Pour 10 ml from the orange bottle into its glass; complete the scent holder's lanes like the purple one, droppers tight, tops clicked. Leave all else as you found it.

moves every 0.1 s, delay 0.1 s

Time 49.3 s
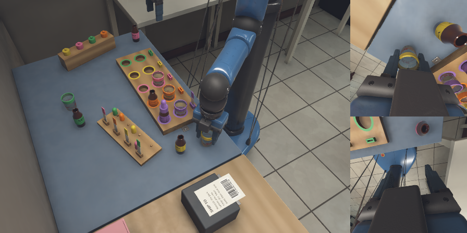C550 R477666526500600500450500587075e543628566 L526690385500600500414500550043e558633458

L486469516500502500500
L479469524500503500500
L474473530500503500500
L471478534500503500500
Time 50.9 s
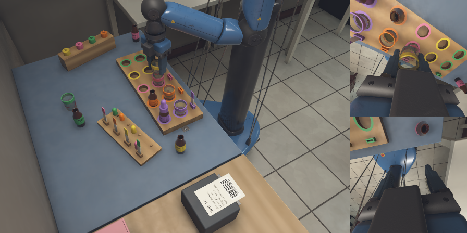C550 R477666526500600500450500587075e543628566 L483671447500600499426501567043e561633449

L480512544501503500500
L483520538501503500500
L487526529
L492523519501501501500
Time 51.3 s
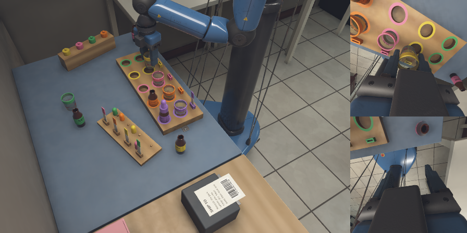C550 R477666526500600500450500587075e543628566 L475678465501600499429501570043e552634449

L496516511
L498508505500501500500
hold
hold
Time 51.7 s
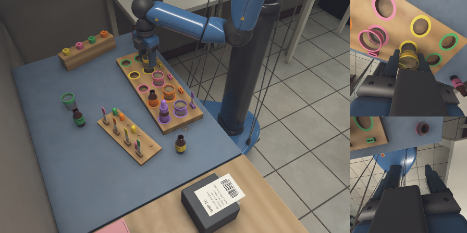C550 R477666526500600500450500587075e543628566 L473683469500600500430500571043e550634450

hold
L500501499
L500503499
L500504500
L500504500
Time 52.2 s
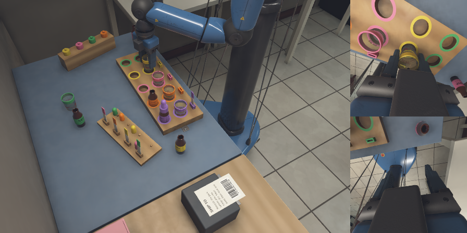C550 R477666526500600500450500587075e543628566 L473684469500600500430501571043e550634450

L500505500
L500505500
L500504500
L500504500
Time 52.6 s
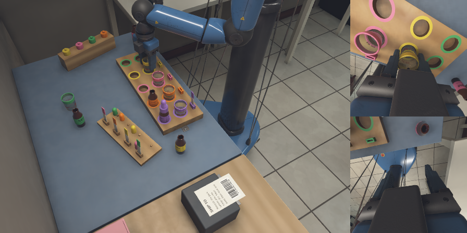C550 R477666526500600500450500587075e543628566 L473687469500600499430501571043e550634450

L500505500
L500505500
L501504500
L501504500
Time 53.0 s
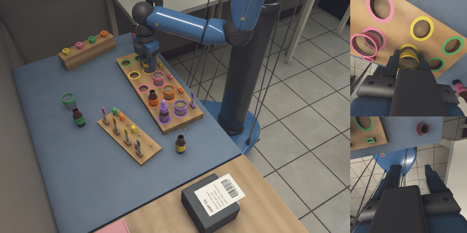C550 R477666526500600500450500587075e543628566 L473689469500600500430501571043e550634450

L500503500
hold
hold
L500500500
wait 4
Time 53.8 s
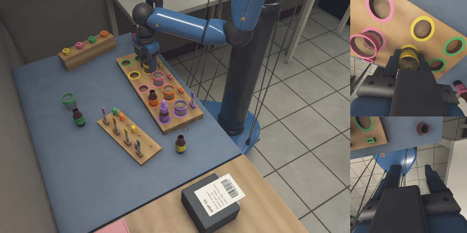C550 R477666526500600500450500587075e543628566 L473690469500600500430501571043e550634450

hold
hold
hold
L500500500500500500519
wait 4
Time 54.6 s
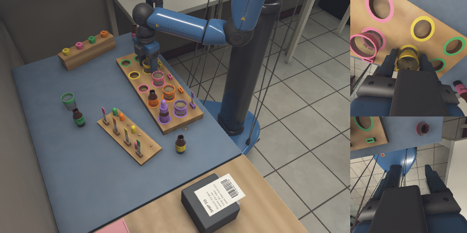C550 R477666526500600500450500587075e543628566 L473690469500600500430500571062e550634450

hold
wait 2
L500492500
L500482500
L500471498
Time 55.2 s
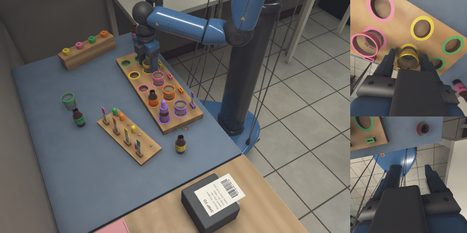C550 R477666526500600500450500587075e543628566 L473687469500600500430500571062e550634450

L500464493500501501496
L502467482499504502500
L505475470497507503500
L507482459496509504500
